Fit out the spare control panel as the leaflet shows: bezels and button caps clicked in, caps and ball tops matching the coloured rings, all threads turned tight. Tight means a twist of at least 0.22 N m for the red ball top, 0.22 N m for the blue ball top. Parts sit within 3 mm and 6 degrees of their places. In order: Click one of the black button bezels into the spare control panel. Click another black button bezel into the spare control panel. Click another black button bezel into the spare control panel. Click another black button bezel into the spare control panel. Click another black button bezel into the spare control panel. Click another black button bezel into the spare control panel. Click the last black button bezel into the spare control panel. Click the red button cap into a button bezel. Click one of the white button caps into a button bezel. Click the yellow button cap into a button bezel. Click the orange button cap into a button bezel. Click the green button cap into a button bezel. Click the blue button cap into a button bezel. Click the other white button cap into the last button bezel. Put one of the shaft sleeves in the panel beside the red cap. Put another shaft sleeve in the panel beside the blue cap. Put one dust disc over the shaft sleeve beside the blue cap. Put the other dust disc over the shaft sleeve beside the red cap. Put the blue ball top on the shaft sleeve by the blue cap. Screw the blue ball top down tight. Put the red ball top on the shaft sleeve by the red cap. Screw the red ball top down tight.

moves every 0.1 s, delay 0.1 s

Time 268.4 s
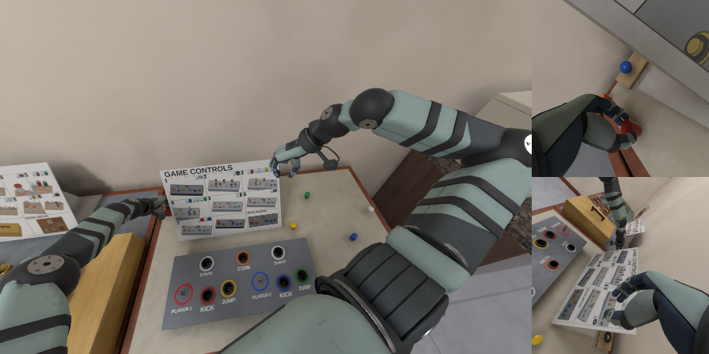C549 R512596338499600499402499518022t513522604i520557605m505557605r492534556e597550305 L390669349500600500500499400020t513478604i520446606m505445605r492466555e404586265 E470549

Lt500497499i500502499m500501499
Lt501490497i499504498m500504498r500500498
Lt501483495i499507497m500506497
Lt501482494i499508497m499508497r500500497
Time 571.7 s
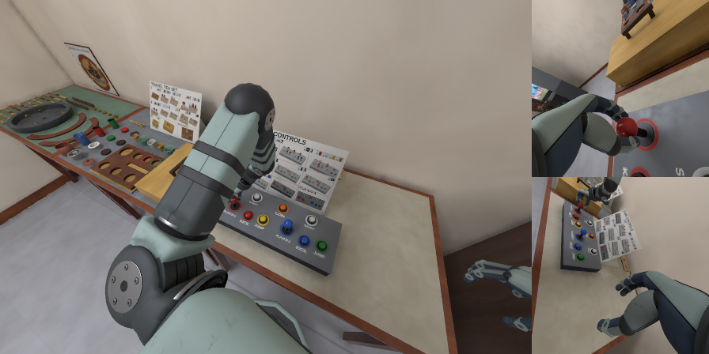C549 R601596262499600500478499597053t513506605i520572605m505572605r492534555e610558173 L464649352500600501600500495029t514483605i520442606m505441606r492466555e494538320 E536549

L499499500500555500500t501477493i499511497m500512496
L498499500500555500500i499512497r500500498
L499499500500555500500t499478493r500500498
L499499500501548499500r500500498e479496512
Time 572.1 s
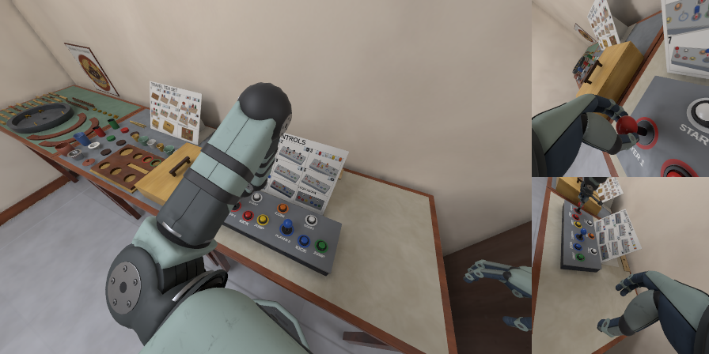C549 R601596262499600500478499597053t513506605i520572605m505572605r492534555e610558174 L464650352500600500573500431027t516481604i520442605m505442605r492466553e497537317 E536549

L500499500501539499500t496478493r500500498e472495514
L500499500500533499500
L500499500500529499500t494479494r500500498
L500499500500522500500
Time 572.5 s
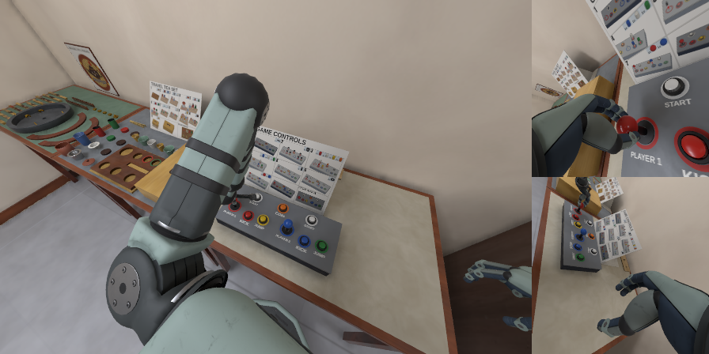C549 R601596262499600500478499597053t513506605i520572605m505572605r492534555e610558173 L464650351501600499516499401026t518481604i520441605m505443605r492466550e479534325 E536549

L499499499500500500500t492478493r500499498
hold
hold
hold
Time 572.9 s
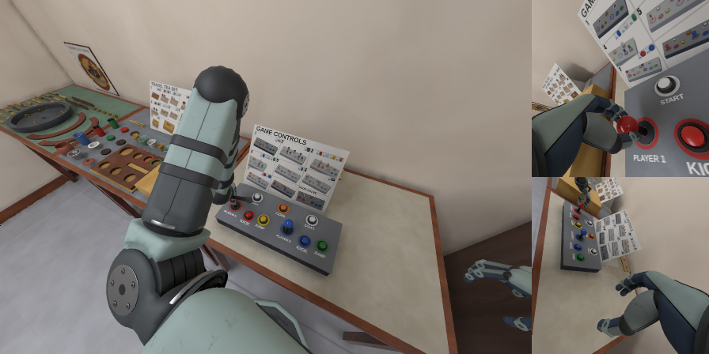C549 R601596262499600500478499597053t513506605i520572605m505572605r492534555e610558174 L464650352501600499512499401026t518481604i520442605m505443605r492465548e480534325 E536549

Lt492478493i499511497r500499499
hold
L500499499500502500500t492472490i499514496m500513494
L500498499501505500500t492471489i498515496m500514494
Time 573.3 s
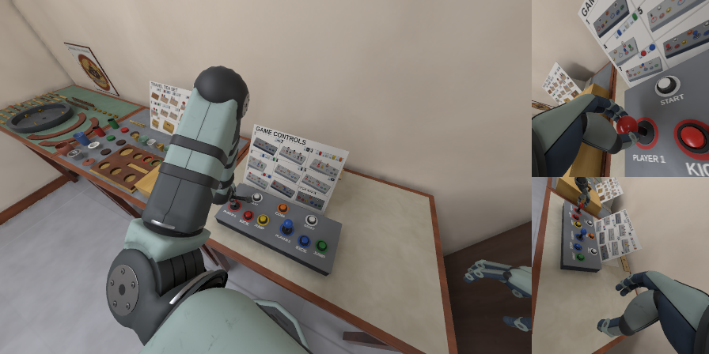C549 R601596262499600500478499597053t513506605i520572605m505572605r492534555e610558173 L464650351501600499512499401026t517481604i520442605m505443605r492464547e479534325 E536549

L500498499501509500500
L500498499500514500500
L499498499500517500500
L499498499500518499500t491471488i499515495
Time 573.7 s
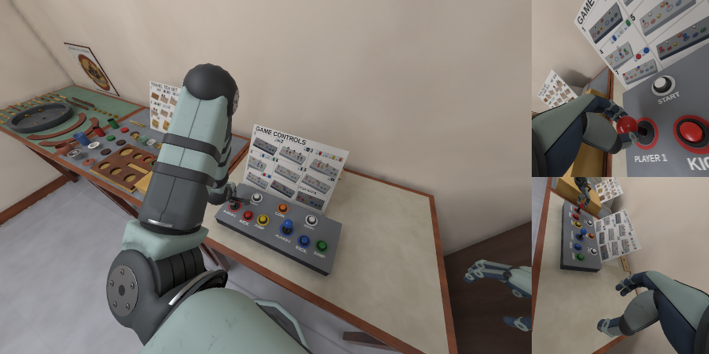C549 R601596262499600500478499597053t513506605i520572605m505572605r492534555e610558173 L464650351500600500498500400026t518480604i519442605m505443605r492464547e469533327 E536549

L500498499500515500500
L500498499500511500500t489471488
L500498499500509500500
L500498500500507500500
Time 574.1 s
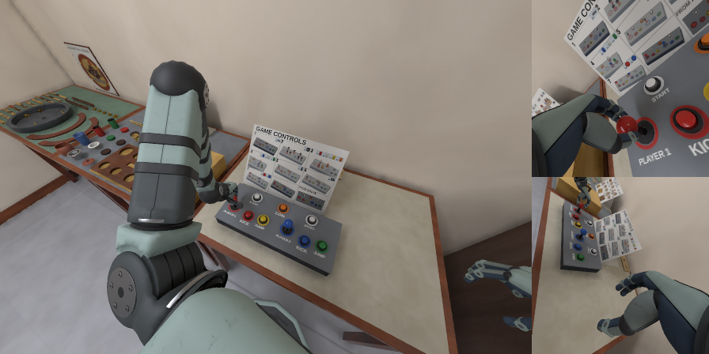C549 R601596262499600500478499597053t513506605i520572605m505572605r492534555e610558173 L465650351501600499482499402025t518480604i519441605m505443605r492464547e461533328 E536549

L500498499500507500500
L499499499500499500500t488471488
hold
hold
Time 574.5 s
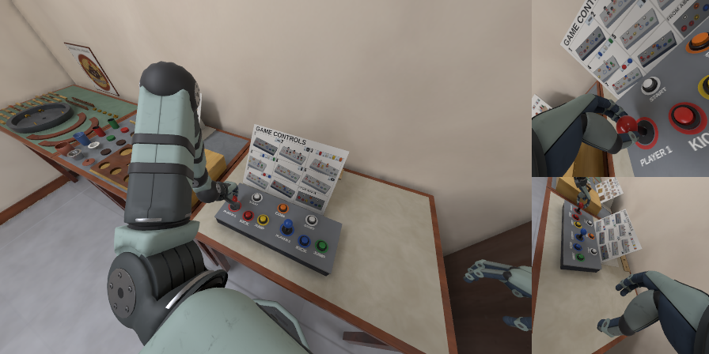C549 R601596262499600500478499597053t513506605i520572605m505572605r492534555e610558173 L465650351501600499479499402025t517480604i519442605m505443605r492464547e460533328 E536549

Lt487471488
hold
Lt494482495i500509498m500509497
L499500499t498497500i500502500m500502500
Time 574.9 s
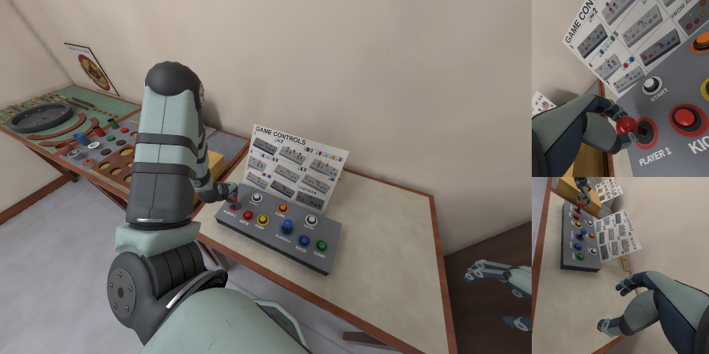C549 R601596262499600500478499597053t513506605i520572605m505572605r492534555e610558173 L465650351501600499480499402026t517480604i519442605m505443605r492464547e459533328 E536549

Lt500501500i500499500m500499500
hold
L499498499t498500500i500499500m500499500
L499492499t498501500m500499500
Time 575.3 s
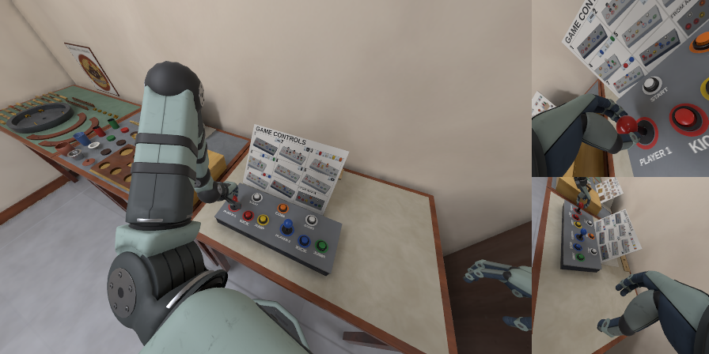C549 R601596262499600500478499597053t513506605i520572605m505572605r492534555e610558174 L465650351501600499479499402029t518482605i520439605m504441606r492464547e459533328 E536549

L499483499500499500500t499504500i500496500m500496500
L499473499501497500500t497508499i500492499m501492499r500501503
L498466499500495500500t497509500i500490500m501490500r500501504
L494460500500492500500t497509500i500489500m501490500r500500505
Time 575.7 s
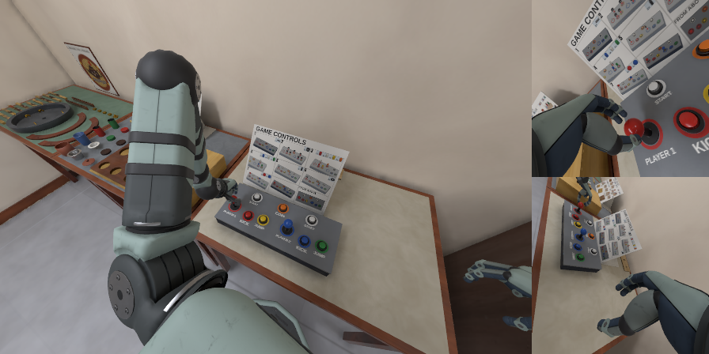C549 R601596262499600500478499597053t513506605i520572605m505572605r492534555e610558173 L465642351501600500482500402040t516488604i520434605m505435605r492465548e462524320 E536549

L491457501500490500500t498508500i500491500m500491500r500501505
L490458501500490500500i500495500r500501504
L490463502500491500500t499503500i500499500r500501503
L491472501500492500500m500499500
